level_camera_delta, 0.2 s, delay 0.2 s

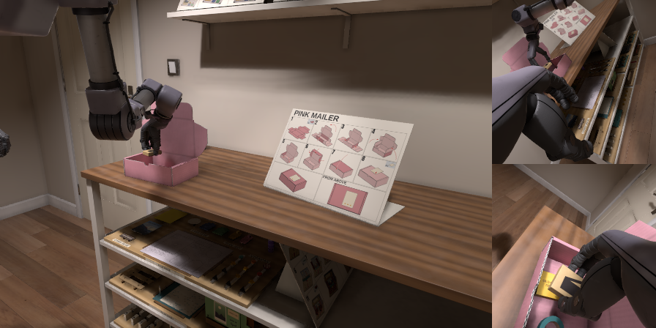R -343 312 1182, -1 100 -1, -75 0 67, 35, tips 16 21 124, 23 71 125, 5 71 125, -13 71 122, -32 65 109. L -778 279 971, 20 98 5, -96 21 -20, 59, tips 15 -10 125, 24 -84 125, 5 -84 125, -14 -84 122, -36 -84 110. Base. Camera 1217, 1 29 96, 100 -2 0

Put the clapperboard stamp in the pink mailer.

R488558526500500499485t500513497i500493499m500495499r500498499l500501500 L500500500500500500500t500500500i500499500m500500500r500500500l500500500 B500500500
